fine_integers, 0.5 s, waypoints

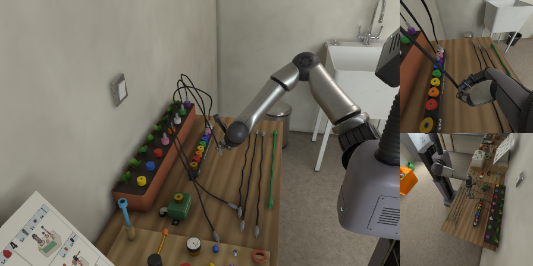R 509 -297 111, 69 -12 -72, -47 -82 -31, 6, tips 12 29 104, 20 47 106, 6 49 105, -8 36 47. Base. Camera 325 628 808, 23 -80 -56, -97 -24 -5
50866,-29748,11102,-26697,8900,-11330,577,1250,2935,10424,1977,4671,10581,606,4873,10531,-818,3561,4722,0,0,0

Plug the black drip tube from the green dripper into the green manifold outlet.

52375,-38659,11109,-24427,2067,-16919,0,1510,5045,9625,1724,3449,10078,429,3812,10080,-813,3485,4795,3,-39,-1
